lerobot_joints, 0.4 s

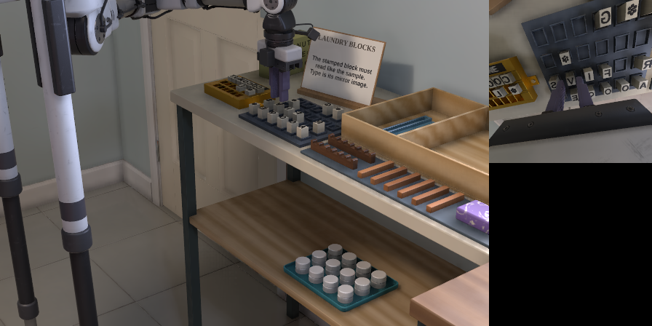R joints -41 88 87 113 91 94 112, 678 -124 58, 0 -1 -100, -8 -100 1, 23. Torso joints 640. Base. Camera -502 -1459 690, 57 71 -41, 77 -63 -2
{"j1.pos": -40.9, "j2.pos": 87.6, "j3.pos": 86.8, "j4.pos": 113.4, "j5.pos": 91.0, "j6.pos": 93.6, "j7.pos": 112.2, "grip.pos": 21, "t1.pos": 640.4, "forward.pos": 0.0, "left.pos": 0.0, "turn_left.pos": 0.0}

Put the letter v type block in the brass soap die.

{"j1.pos": -41.1, "j2.pos": 86.4, "j3.pos": 88.7, "j4.pos": 113.7, "j5.pos": 92.8, "j6.pos": 92.3, "j7.pos": 112.1, "grip.pos": 21, "t1.pos": 640.4, "forward.pos": -0.1, "left.pos": -0.1, "turn_left.pos": 0.0}
